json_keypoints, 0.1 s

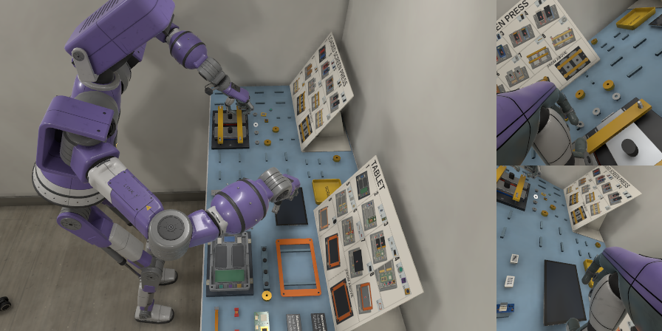R 551 -146 123, 0 0 -100, 51 86 0, 36, tips 15 11 112, 15 82 114, 6 43 74, -10 40 66. L 425 319 75, 0 0 -100, -100 6 0, 12, tips 17 -28 107, 17 -66 108, 6 -43 73, -10 -40 65. Base. Camera 429 -907 1112, 2 68 -74, 100 -2 0
{"right": {"points": [550.0, -146.2, 243.2, 536.3, -170.8, 123.2, 564.8, -122.2, 123.2], "thumb": [14.8, 11.5, 112.2], "index": [15.3, 82.2, 113.6], "middle": [6.0, 43.4, 74.3], "ring": [-10.2, 40.0, 65.9]}, "left": {"points": [424.4, 319.1, 195.2, 408.7, 319.9, 75.2, 440.6, 318.0, 75.3], "thumb": [17.4, -27.8, 106.6], "index": [17.3, -66.1, 108.1], "middle": [6.5, -43.3, 73.4], "ring": [-9.9, -40.4, 65.3]}, "base": [0.0, 0.0, 0.000]}

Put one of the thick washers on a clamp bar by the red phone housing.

{"right": {"points": [550.0, -145.8, 243.0, 536.3, -170.4, 123.0, 564.7, -121.8, 123.0], "thumb": [14.8, 11.4, 112.2], "index": [14.6, 82.0, 113.0], "middle": [6.0, 43.4, 74.4], "ring": [-10.2, 40.1, 65.2]}, "left": {"points": [424.8, 318.4, 197.2, 408.5, 319.5, 77.2, 440.7, 317.6, 77.1], "index": [17.2, -66.1, 108.1], "middle": [6.5, -43.9, 73.2], "ring": [-9.9, -40.5, 65.8]}}
